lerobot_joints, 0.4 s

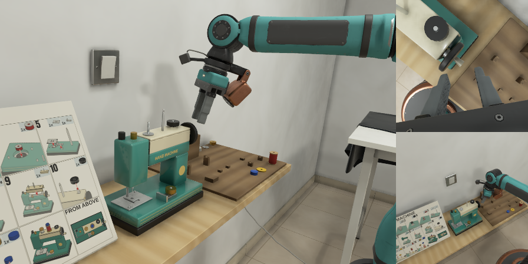R joints -17 -14 107 10 76 137, 523 179 210, 13 22 -97, 85 -53 -1, 38. Base. Camera -19 846 405, 61 -75 -27, -76 -65 7
{"j1.pos": -16.6, "j2.pos": -14.0, "j3.pos": 106.6, "j4.pos": 10.4, "j5.pos": 76.3, "j6.pos": 137.3, "grip.pos": 35, "forward.pos": 0.0, "left.pos": 0.0, "turn_left.pos": 0.0}

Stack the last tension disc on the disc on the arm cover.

{"j1.pos": -2.7, "j2.pos": -14.3, "j3.pos": 110.9, "j4.pos": 13.1, "j5.pos": 67.4, "j6.pos": 139.2, "grip.pos": 35, "forward.pos": 0.0, "left.pos": 0.1, "turn_left.pos": 0.0}
